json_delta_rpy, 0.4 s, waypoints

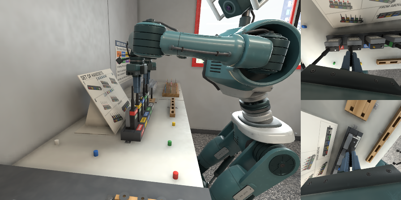R 454 -279 191, 0 0 -100, -80 -60 0, 8. L 454 -9 193, 0 0 -100, -29 -96 0, 8. Base. Camera 288 727 346, 13 -96 -26, -99 -14 2

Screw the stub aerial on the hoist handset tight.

{"right": {"position": {"x": 0.2, "y": 0.1, "z": 0.7}, "rotation": {"roll": 0.0, "pitch": 0.0, "yaw": -54.8}, "grip": 0.00}, "left": {"position": {"x": -0.3, "y": -0.4, "z": 0.0}, "rotation": {"roll": -0.5, "pitch": -0.1, "yaw": -30.4}, "grip": 0.20}, "base": {"forward": 0.2, "left": 0.1, "turn_left": 0.0}}
